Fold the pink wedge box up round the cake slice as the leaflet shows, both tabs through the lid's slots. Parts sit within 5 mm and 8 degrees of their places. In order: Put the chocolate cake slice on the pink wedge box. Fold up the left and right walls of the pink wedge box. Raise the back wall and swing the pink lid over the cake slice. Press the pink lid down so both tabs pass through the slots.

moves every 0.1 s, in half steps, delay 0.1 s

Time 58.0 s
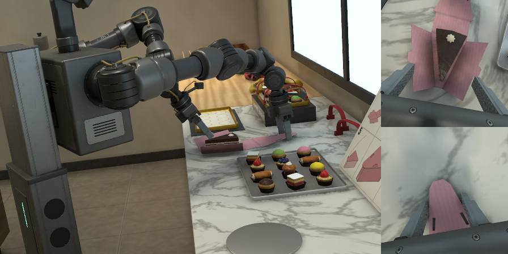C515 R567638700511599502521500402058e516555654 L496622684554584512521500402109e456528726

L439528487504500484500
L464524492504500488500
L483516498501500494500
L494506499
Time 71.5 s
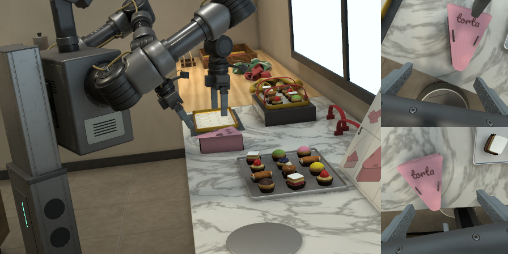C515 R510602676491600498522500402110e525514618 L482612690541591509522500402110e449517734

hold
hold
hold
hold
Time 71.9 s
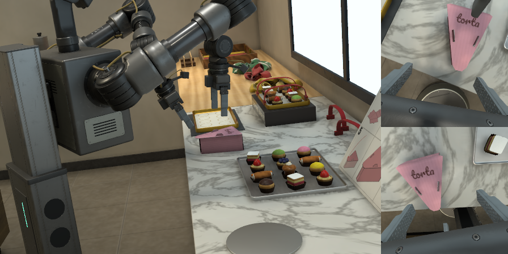C515 R510602676491600498522500402110e525514618 L482612690541591509522500402110e449517734

hold
hold
hold
hold
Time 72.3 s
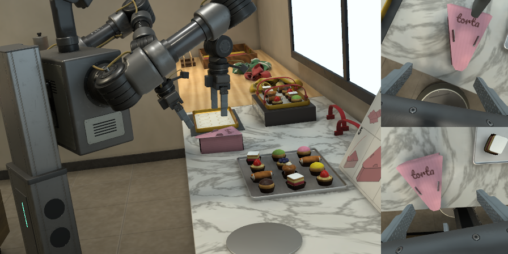C515 R510602676491600498522500402110e525514618 L482612690541591509522500402110e449517734

done
